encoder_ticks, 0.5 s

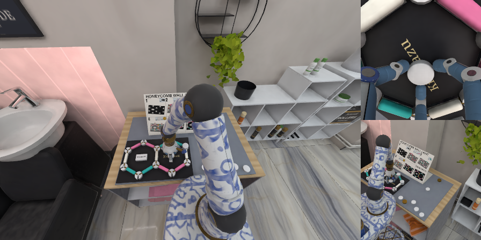R joints -20 30 11 125 -12 25 -80, 383 180 31, 0 0 -100, -50 86 0, 43, tips 0 -28 147, 25 14 146, -26 15 147. Torso joints 504. Base. Head -4 47. Camera 19 146 748, 68 -5 -73, -7 -100 0
1824,2389,2170,3473,1909,2338,1134,43,0,-28,147,25,14,146,-26,15,147,504,0,0,2048,2002,2585

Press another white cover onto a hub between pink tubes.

1823,2390,2169,3473,1908,2338,1135,22,0,-16,143,11,6,141,-10,6,140,504,0,0,2048,2000,2584
